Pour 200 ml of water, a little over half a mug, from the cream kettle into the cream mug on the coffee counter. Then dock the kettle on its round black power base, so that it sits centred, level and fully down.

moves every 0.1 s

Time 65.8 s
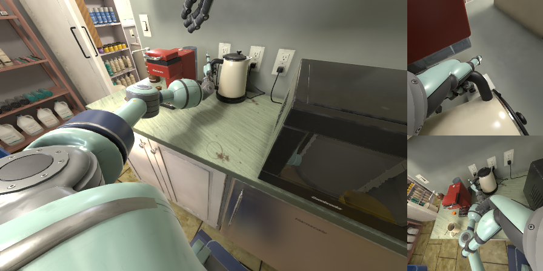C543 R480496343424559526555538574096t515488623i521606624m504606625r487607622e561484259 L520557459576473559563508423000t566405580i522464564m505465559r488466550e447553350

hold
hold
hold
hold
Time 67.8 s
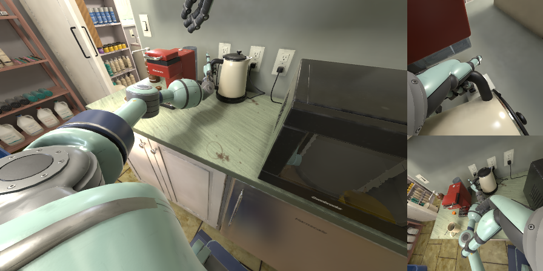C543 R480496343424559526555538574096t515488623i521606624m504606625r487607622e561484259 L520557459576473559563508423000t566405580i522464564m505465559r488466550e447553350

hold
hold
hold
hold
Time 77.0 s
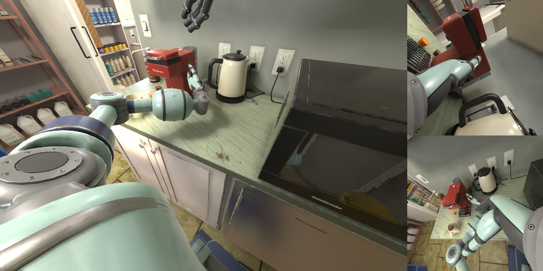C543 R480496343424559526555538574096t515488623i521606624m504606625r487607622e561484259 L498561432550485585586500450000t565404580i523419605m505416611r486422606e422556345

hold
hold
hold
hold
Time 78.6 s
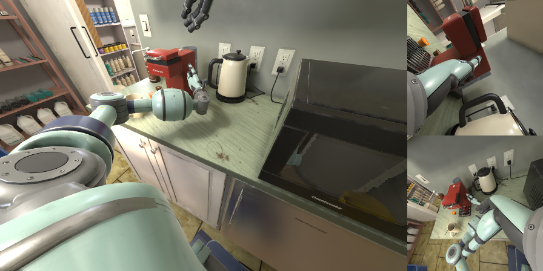C543 R480496343424559526555538574096t515488623i521606624m504606625r487607622e561484260 L498561432550485585586500450000t565404580i523419605m505416611r486422606e422556345

hold
hold
hold
hold
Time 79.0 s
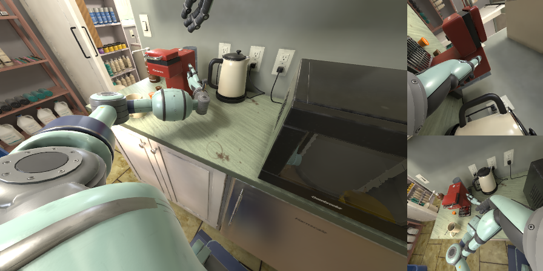C543 R480496343424559526555538574096t515488623i521606624m504606625r487607622e561484260 L498561432550485585586500450000t565404580i523419605m505416611r486422606e422556345

hold
hold
hold
hold
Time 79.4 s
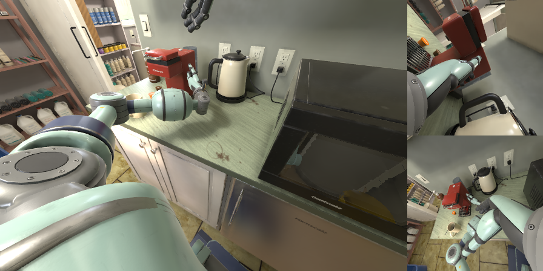C543 R480496343424559526555538574096t515488623i521606624m504606625r487607622e561484260 L498561432550485585586500450000t565404580i523419605m505416611r486422606e422556345

hold
hold
hold
hold
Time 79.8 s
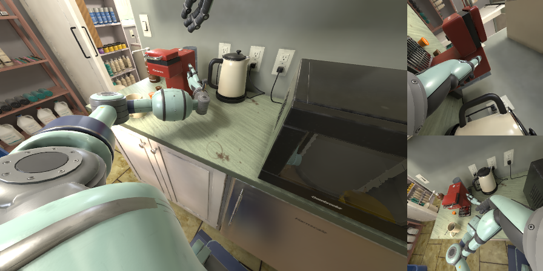C543 R480496343424559526555538574096t515488623i521606624m504606625r487607622e561484260 L498561432550485585586500450000t565404580i523419605m505416611r486422606e422556345

hold
hold
hold
hold
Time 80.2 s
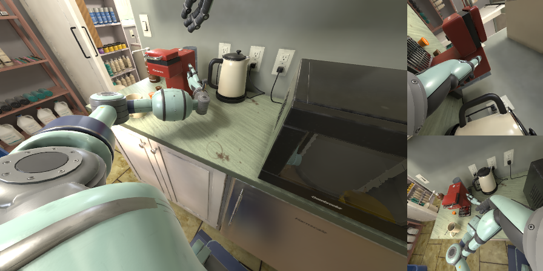C543 R480496343424559526555538574096t515488623i521606624m504606625r487607622e561484260 L498561432550485585586500450000t565404580i523419605m505416611r486422606e422556345

hold
hold
hold
hold
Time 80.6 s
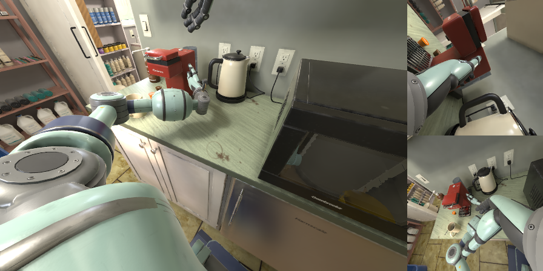C543 R480496343424559526555538574096t515488623i521606624m504606625r487607622e561484260 L498561432550485585586500450000t565404580i523419605m505416611r486422606e422556345

hold
hold
hold
hold
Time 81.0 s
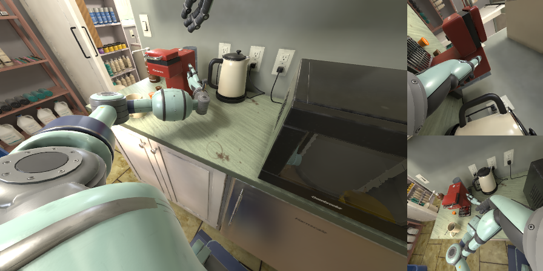C543 R480496343424559526555538574096t515488623i521606624m504606625r487607622e561484260 L498561432550485585586500450000t565404580i523419605m505416611r486422606e422556345

hold
hold
hold
hold
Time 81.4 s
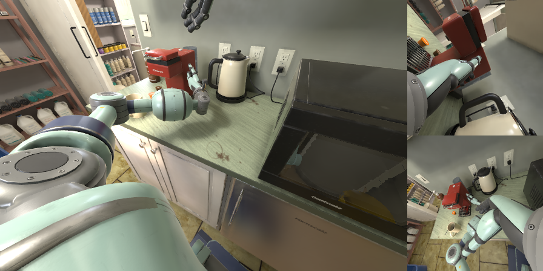C543 R480496343424559526555538574096t515488623i521606624m504606625r487607622e561484260 L498561432550485585586500450000t565404580i523419605m505416611r486422606e422556345

hold
hold
hold
hold
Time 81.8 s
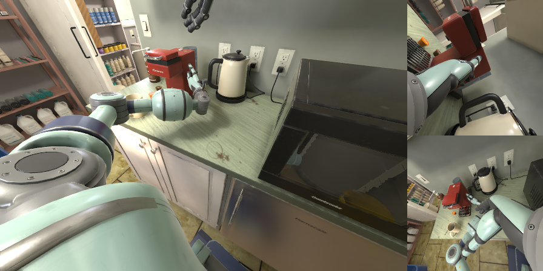C543 R480496343424559526555538574096t515488623i521606624m504606625r487607622e561484260 L498561432550485585586500450000t565404580i523419605m505416611r486422606e422556345

done
